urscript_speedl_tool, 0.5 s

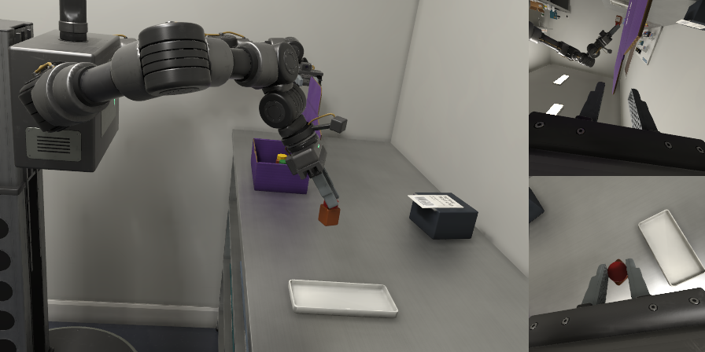R 178 392 972, 57 82 -10, -17 0 -98, 28. L 164 280 1595, 6 0 -100, 100 2 6, 36. Base. Camera 543, 4 35 94, 99 -11 0

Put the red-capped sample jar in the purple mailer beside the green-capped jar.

speedl(in_tool([-0.089, -0.244, -0.063, 0.15, -0.01, -0.24]), a=5) # right
rq_move(202) # right
speedl(in_tool([0.000, 0.000, 0.000, 0.00, 0.00, 0.00]), a=5) # left
rq_move(171) # left
set_base([0.000, 0.000, 0.000])
